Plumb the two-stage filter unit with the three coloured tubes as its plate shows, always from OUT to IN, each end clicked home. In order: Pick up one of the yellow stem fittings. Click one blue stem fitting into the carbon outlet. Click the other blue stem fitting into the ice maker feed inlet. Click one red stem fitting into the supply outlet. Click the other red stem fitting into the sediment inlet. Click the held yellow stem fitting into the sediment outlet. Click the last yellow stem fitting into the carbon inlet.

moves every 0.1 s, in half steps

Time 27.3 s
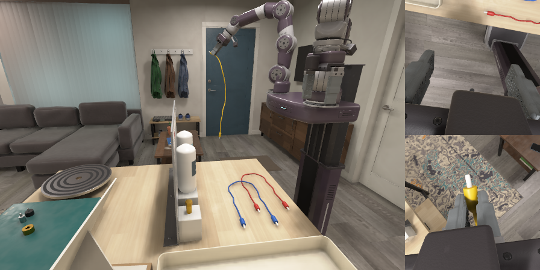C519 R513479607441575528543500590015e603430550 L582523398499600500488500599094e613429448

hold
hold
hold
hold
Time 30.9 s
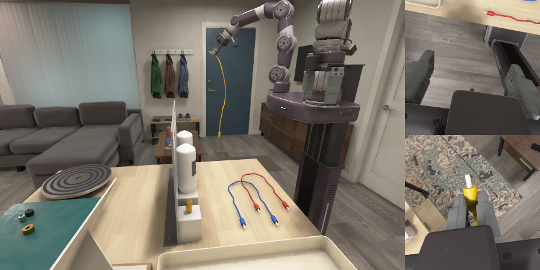C519 R513479607441575528543500590015e603430550 L582523398499600500488500599094e613429448

hold
hold
hold
hold
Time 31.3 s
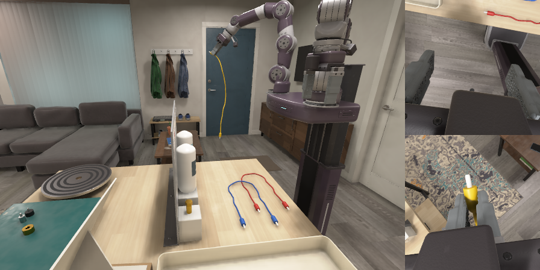C519 R513479607441575528543500590015e603430550 L582523398499600500488500599094e613429448

hold
hold
hold
hold
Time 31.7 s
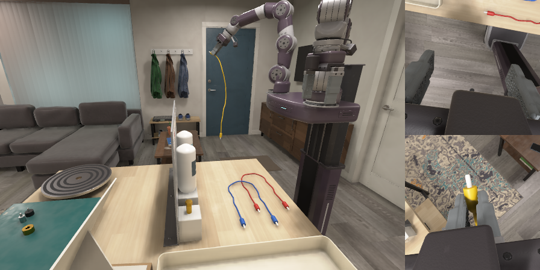C519 R513479607441575528543500590015e603430550 L582523398499600500488500599094e613429448

hold
hold
hold
hold
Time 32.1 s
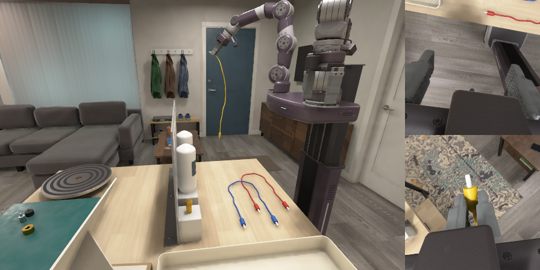C519 R513479607441575528543500590015e603430550 L582523398499600500488500599094e613429448

hold
hold
L493514501504500495460
L483534503505498489460
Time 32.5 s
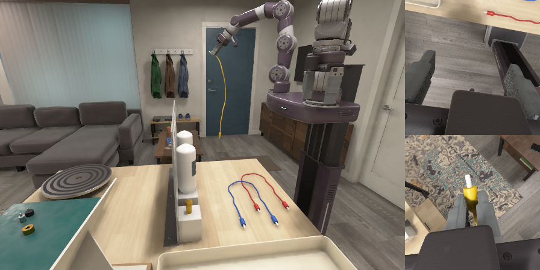C519 R513479607441575528543500590015e603430550 L581524398500600501488499599076e612429446

L469562501500488480462
L456584500493476473500
L450594499482470472500
L447596500476466476500
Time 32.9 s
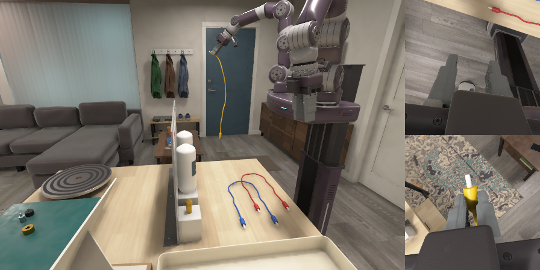C519 R513479607441575528543500590015e603430550 L573540398519598498474506596038e597435434

L447596500472464485500
L447596500468464492500
L447596500466464502500
L445596501467462509500
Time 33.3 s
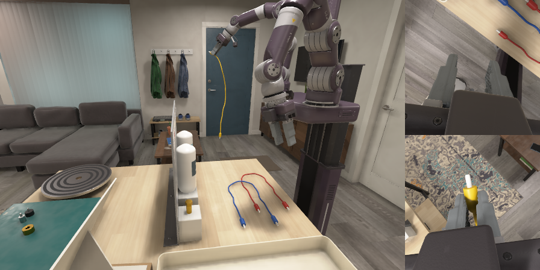C519 R513480607441575528543500590015e603430550 L562560398530594484452529583038e575447428

L443596500470460517500
L440596501472456523500
L440596501477454527500
L442596502480454530500
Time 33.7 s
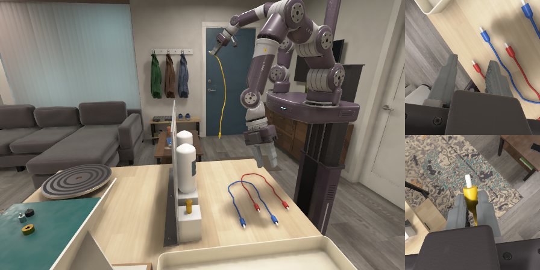C519 R513480607441576528543500590015e603430550 L549581398525593474426535557038e560464426

L446594504485452533500
L447592505489450534500
L450588504493450534500
L453588503497450536500
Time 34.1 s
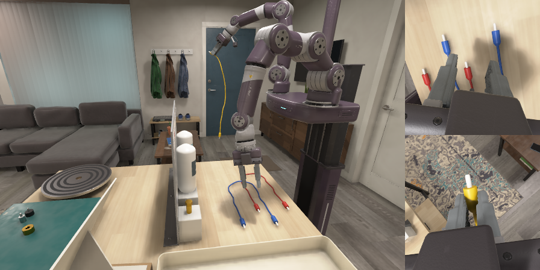C519 R513480607441576528543500590015e603430550 L538601398514595472405521523038e552481426

L459588503500450533500
L467584505505454528500
L479564502504468520500
L492542499501484512500e497540492
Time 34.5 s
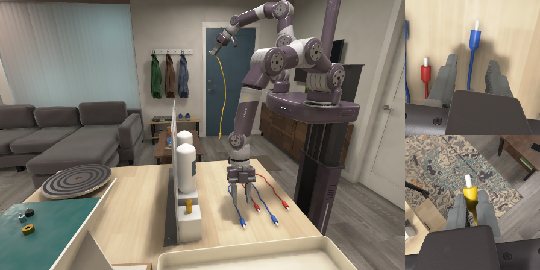C519 R513480607441576528543500590015e603430550 L531618399504597476400502493038e550497424

L498520499
hold
hold
hold
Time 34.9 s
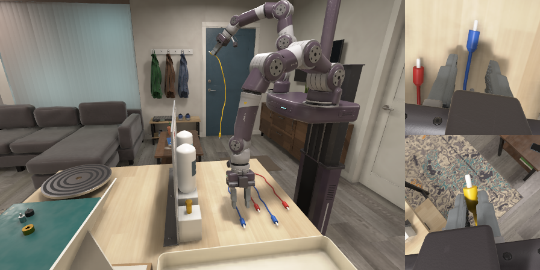C519 R513480607441575528543500590015e603430550 L530620399502597476400500491038e550499424

hold
L503498499
L503496499
hold
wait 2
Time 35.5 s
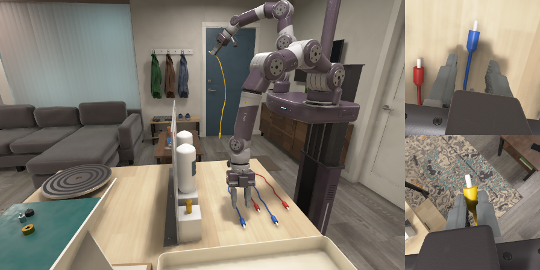C519 R513480607441576528543500590015e603430550 L531620399502597476400500491038e550499424

L504508495
L505518489500498500500
L507530484
L505536478
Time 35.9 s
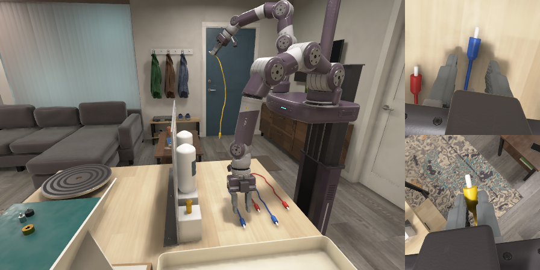C519 R513480607441576528543500590015e603430550 L532625396503597476401500490038e550503422

L506540481
L505538485
L501528492497500501500
L500516496
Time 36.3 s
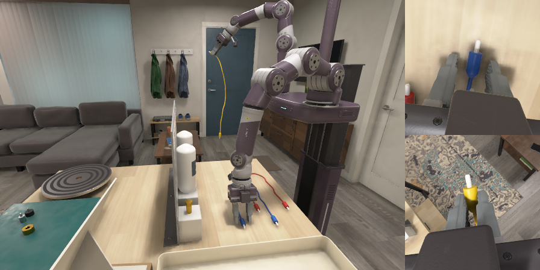C519 R513479607441575528543500590015e603430550 L532632393503597475401500489038e551511420

hold
hold
hold
L502500501500500500462
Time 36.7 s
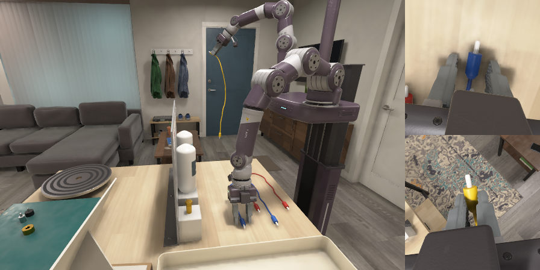C519 R513480607441576528543500590015e603430550 L532633393503597475401500490038e551512420

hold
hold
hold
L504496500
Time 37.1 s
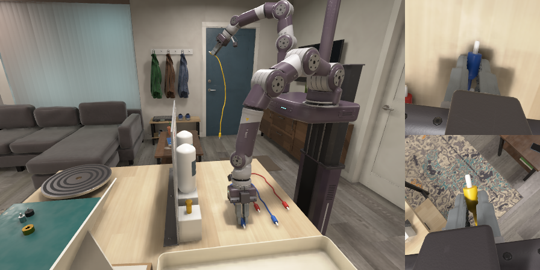C519 R513480607441576528543500590015e603430550 L532633393503597475401500490015e551512420

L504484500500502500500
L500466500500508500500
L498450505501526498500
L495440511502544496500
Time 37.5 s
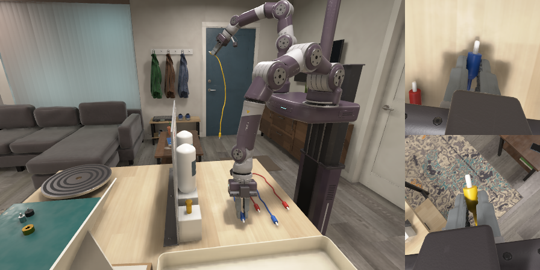C519 R513479607441575528543500590015e603430550 L531625393500597475400501502017e552506420

L492444523502552495500
L484452535500554496500
L478464543500554496500
L475474550500554496500
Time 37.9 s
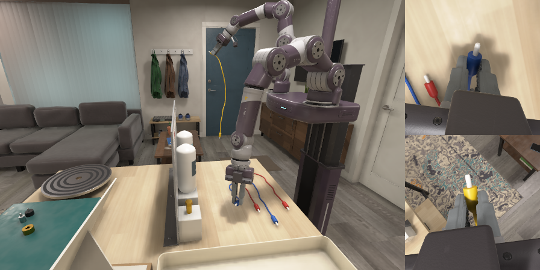C519 R513479607441575528543500590015e603430550 L527616401494597476409504541016e552496425

L473484554500554496500
L473492556499552497500
L473498556499552497500
L471500555499554497500
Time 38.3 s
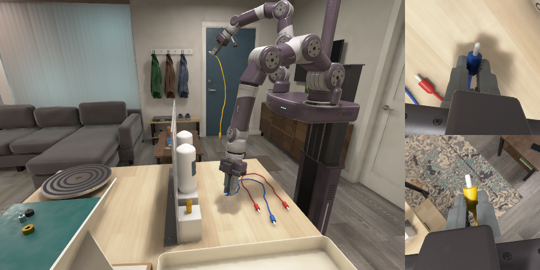C519 R513480607441576528543500590015e603430550 L520615412487597478431507572016e550494432

L469502554499554497500
L468506551497554497500
L463508547496554498500
L460512545498552499500
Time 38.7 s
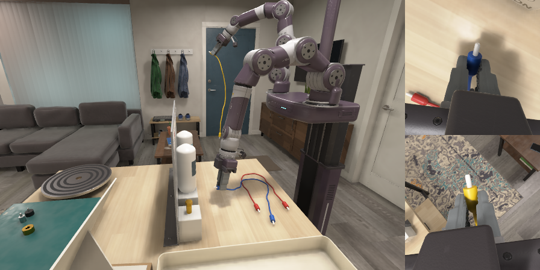C519 R513480607441576528543500590015e603430550 L512617423482597482465511593016e547495439

L452518538498548499500
L446524528497540501500
L454524514499524502500
L466518502
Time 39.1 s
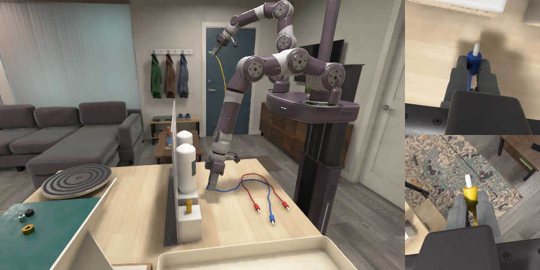C519 R513480607441576528543500590015e603430550 L503622428479597485488512598016e541501442

L484508497
hold
hold
L503498499
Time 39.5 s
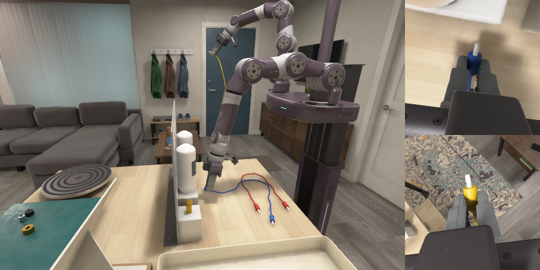C519 R513479607441575528543500590015e603430550 L501622428478597486487512598016e540502442

hold
hold
L491498487
L481498478
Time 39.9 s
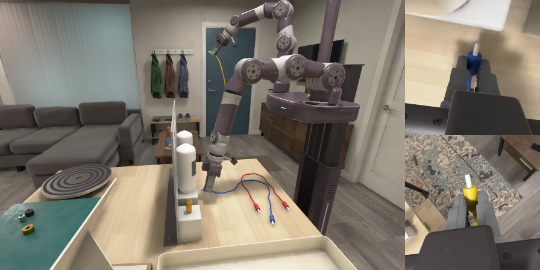C519 R513480607441576528543500590015e603430550 L499622426478597485487512598016e539503441

L482498481
L483498490
L482498496498502499500
L483498499
